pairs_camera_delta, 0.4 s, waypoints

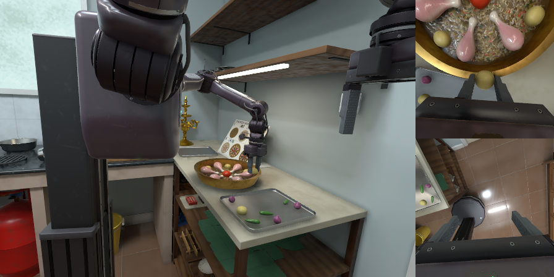R 253 -8 301, -5 98 19, 16 19 -97, 110. L 216 147 970, -5 98 19, 82 -7 57, 39. Base. Camera 410, 5 -98 -19

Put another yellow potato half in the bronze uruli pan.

R: position x=+0 y=+0 z=+1 | L: position x=-15 y=+45 z=+51 rotation rx=+0.1 ry=+0.0 rz=-0.2 grip=-2 | base forward=+0 left=+0 turn_left=+0.0
